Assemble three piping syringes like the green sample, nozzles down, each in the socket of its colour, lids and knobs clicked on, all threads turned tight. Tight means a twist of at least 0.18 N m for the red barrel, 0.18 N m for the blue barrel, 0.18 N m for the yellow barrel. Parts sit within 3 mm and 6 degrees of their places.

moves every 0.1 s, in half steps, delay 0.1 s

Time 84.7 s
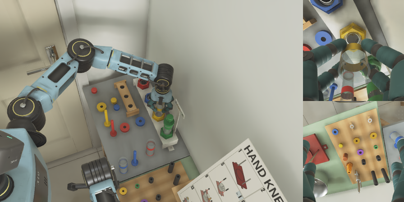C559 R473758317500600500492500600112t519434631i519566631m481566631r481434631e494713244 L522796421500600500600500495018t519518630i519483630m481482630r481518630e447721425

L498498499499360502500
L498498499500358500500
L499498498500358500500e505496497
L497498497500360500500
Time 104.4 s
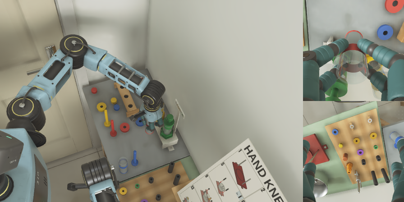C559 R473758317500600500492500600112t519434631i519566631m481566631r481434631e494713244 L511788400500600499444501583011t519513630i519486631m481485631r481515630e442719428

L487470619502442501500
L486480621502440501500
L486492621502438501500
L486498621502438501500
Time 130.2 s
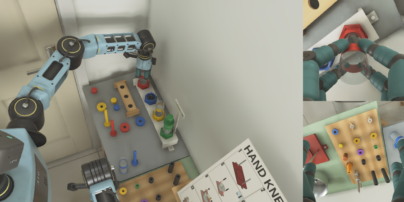C559 R473758317500600500492500600112t519434631i519566631m481566631r481434631e494713244 L505797462500600500534500594011t519513630i519486630m481487630r481514630e438723429

L499498498502644501500
L499498498502644501500
L498498499500644500500
L496498499500638500500e507494498
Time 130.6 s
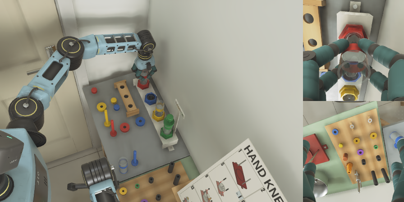C559 R473758317500600500492500600112t519434631i519566631m481566631r481434631e494713244 L505797462500600500594500533011t519513630i519486630m481487630r481514630e438723429

L496498499500596500500
L499498498502550499500
hold
hold
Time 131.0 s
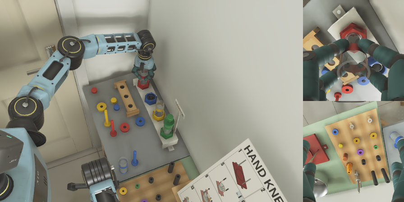C559 R473758317500600500492500600112t519434631i519566631m481566631r481434631e494713244 L505797462500600500596500471011t519513630i519486630m481487630r481514630e438722429

L499496498500500500500
hold
hold
Lt499493497i500512495m500513495r500487495
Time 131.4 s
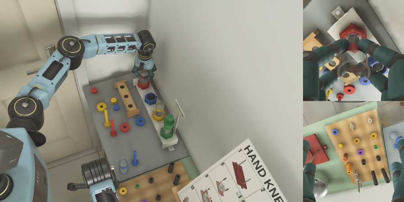C559 R473758317500600500492500600112t519434631i519566631m481566631r481434631e494713244 L505797462500600500595500470011t519513630i519486630m481487630r481514630e438722429

Lt500497499i500504498m500504498r500496498
L496498499500498500500t500501500i500499500m500499500r500501500
L496498499500488500500t500503500i500497500m500497500r500503500
L497498497501448498500t500504500i500497500m500497500r500504500
L499496498501404498500r500503500
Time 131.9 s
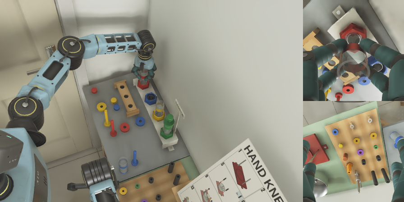C559 R473758317500600500492500600112t519434631i519566631m481566631r481434631e494713244 L505797463500600500597500474016t519516630i519484630m481484631r481516630e438722429

L499496498500372500500i500498500m500498500
L499498498500360500500
L499498498500356500500
L497498497500354500500
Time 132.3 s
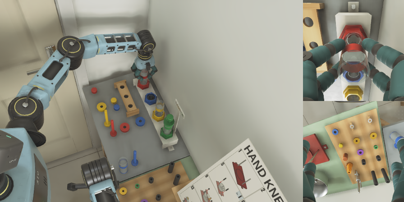C559 R473758317500600500492500600112t519434631i519566631m481566631r481434631e494713244 L505797463500600500588500547021t519518630i519482630m481482631r481519630e438723429

L497498497500354500500
L497498497500356500500
L497498497501356498500
L499498498499356498500
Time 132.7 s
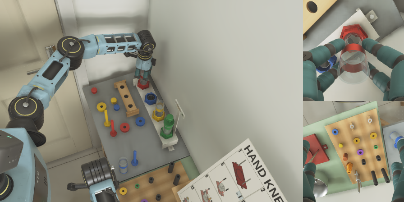C559 R473758317500600500492500600112t519434631i519566631m481566631r481434631e494713244 L505797463500600500520500598021t519518630i519481630m481482631r481519630e438723429

L499498498499354498500
L499496498498354499500
L499496498500356500500
L497498497500356500500m500499500e509492498
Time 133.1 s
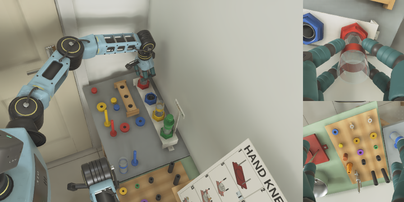C559 R473758317500600500492500600112t519434631i519566631m481566631r481434631e494713244 L505797463500600500437500577021t519518630i519481630m481482631r481519630e438723429

L497498497500356500500t499501500i500499500m500498500r500501500
L497496497499362498500
L497498497499404498500t499502501i500498501r500502501
L496498499500450500500
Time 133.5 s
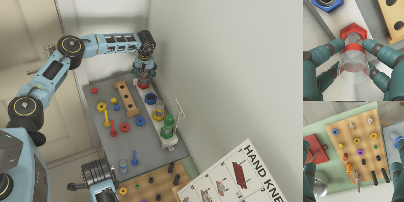C559 R473758317500600500492500600112t519434631i519566631m481566631r481434631e494713244 L505797462500600500400500504022t519519630i519481630m481480631r481519630e438722429

Lm500499500
hold
hold
Lt500495500i500506500m500504500r500494500
L499498498500502500500
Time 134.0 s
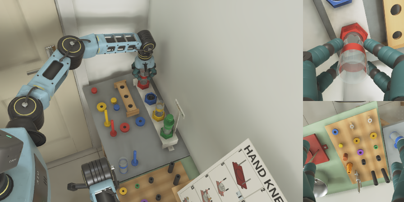C559 R473758317500600500492500600112t519434631i519566631m481566631r481434631e494713244 L505797463500600500400500491025t518521631i519479631m481479631r481521631e438722429

Lt500495500i500506500r500494500
L499498498500510500500i500501500m500504501r500494500
L497498497500546500500t501500500m500504501r500499500
L497498497500588500500t500497499i500506498m500503499r500496498
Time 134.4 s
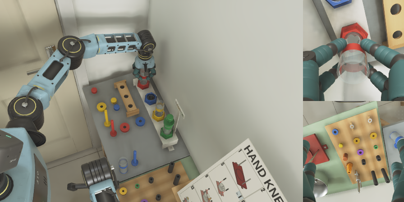C559 R473758317500600500492500600112t519434631i519566631m481566631r481434631e494713244 L505797463500600500400500493017t518516631i519483632m481483631r481516632e439722429

L497498497500618500500t500492497i500514495m500510496r500488495
L499498498500630500500t500488495i500521491m500516492r500481491
L499498498500632500500t500487495i500521491m500517492r500480491
L499498498500632500500
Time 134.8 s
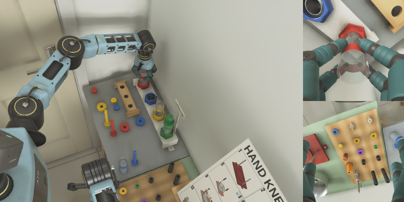C559 R473758317500600500492500600112t519434631i519566631m481566631r481434631e494713244 L505797462500600500414500552013t519514630i519485631m481486631r481514631e438722429

L497496497502632501500t499489496
L497496497502628499500
L497496497501612498500
L499498498500592500500
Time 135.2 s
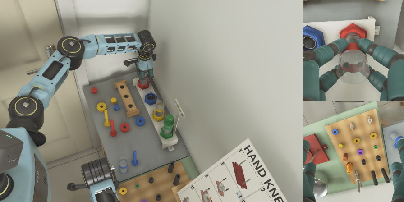C559 R473758317500600500492500600112t519434631i519566631m481566631r481434631e494713244 L505797462500600500477500597012t519513630i519485631m481486630r481513631e438723429

L499498498500578500500
L499498498502572501500
L499498498502570501500
L497498497502570501500
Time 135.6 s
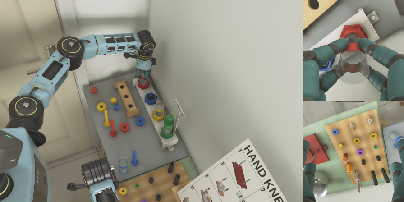C559 R473758317500600500492500600112t519434631i519566631m481566631r481434631e494713244 L505797462500600500529500596012t519513630i519485631m481486630r481513631e438723429

L497498497500568500500
L496498499500568500500
L498498499500570500500t499494497i501514494m501510496r501488495
L499496498500570500500i501515494
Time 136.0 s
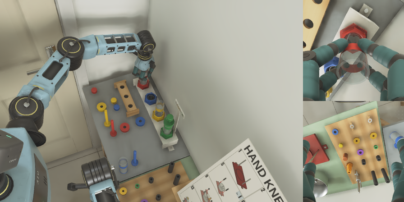C559 R473758317500600500492500600112t519434631i519566631m481566631r481434631e494713244 L505798462500600500565500576012t519513630i519485631m481487630r481513631e438723429

L497496497500570500500t499493497i501518493m501511495r501485494
L497496497500568500500t499492497i501520491m501513494r501483492
L497496497501556498500t498491497i501522490m501514494r501481492
L497498497500488500500t498491496i500520491
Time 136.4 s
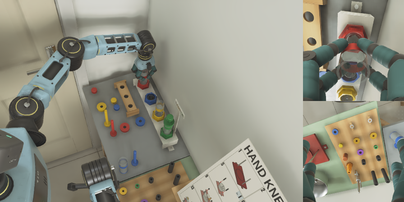C559 R473758317500600500492500600112t519434631i519566631m481566631r481434631e494713244 L505798462500600500590500543010t520512629i519485631m481489629r481513631e438724429

hold
hold
hold
hold
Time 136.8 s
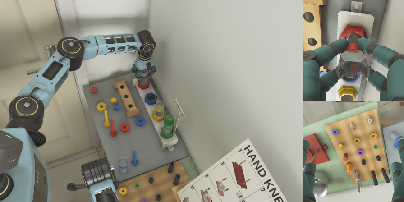C559 R473758317500600500492500600112t519434631i519566631m481566631r481434631e494713244 L505798462500600500588501547010t520512630i519486631m481488630r481512630e438724429

L499498498501502498500t499493498i500514495m500510496r500488495
L499500498t500498500i500504499m500503499r500496499
L497502497t500501500i500499500m500499500r500501500
L497504497t500503500i500497500m500497500r500503500
